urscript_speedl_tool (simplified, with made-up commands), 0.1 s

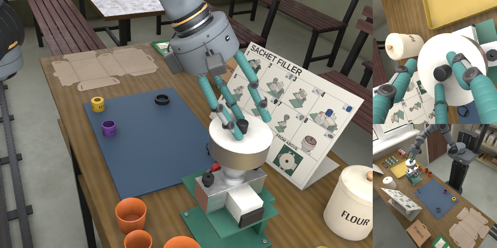R 135 369 507, 54 84 -10, -56 27 -78, 57. Base. Camera 710, 4 60 80, 100 -7 0

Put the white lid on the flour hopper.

speedl(in_tool([-0.007, -0.003, -0.086, 0.00, 0.00, 0.00]), a=5)
rq_move(143)
set_base([0.000, 0.000, 0.00])
